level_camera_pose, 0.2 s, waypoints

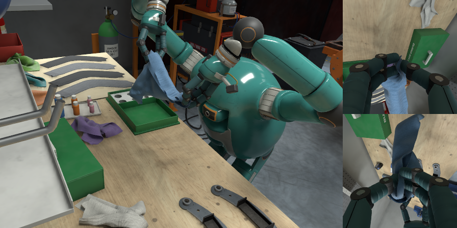R -44 305 839, -6 81 -58, 77 41 49, 0, tips 0 -6 144, 12 7 145, -12 9 146. L 72 363 692, -52 85 5, -68 -38 -63, 0, tips 0 6 143, 12 -9 146, -12 -9 145. Base. Camera 654, 4 51 86, 100 -7 0
R489576460494581442577541549000t500500500i500500500m500500500 L518591423448585505432462437000t500500500i500500500m500500500 B500500500

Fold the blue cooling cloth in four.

R489572458482577438573552544000t500508496i500493497m500493497 L516593424442581495437451439000t500492496i500507497m500506498
